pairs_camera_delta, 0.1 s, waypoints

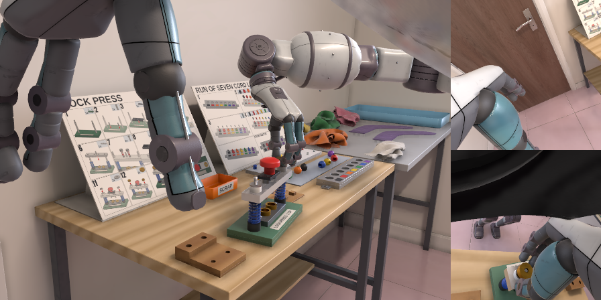R 133 13 967, -3 97 25, 39 24 -89, 31, tips 22 32 153, 33 84 154, 9 84 155. L -88 11 280, -2 97 24, 88 13 -45, 119, tips 22 14 152, 30 -130 154, 6 -130 154. Base. Camera 387, 2 -97 -24

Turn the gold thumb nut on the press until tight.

R: position x=-2 y=+0 z=+0 rotation rx=+1.1 ry=-40.1 rz=-11.1 grip=-1 thumb thumb_x=+0 thumb_y=+1 thumb_z=+0 middle middle_x=+0 middle_y=-2 middle_z=+0 | L: position x=+1 y=+1 z=+0 rotation rx=+0.1 ry=+0.0 rz=+0.0 | base forward=+0 left=+0 turn_left=+0.0
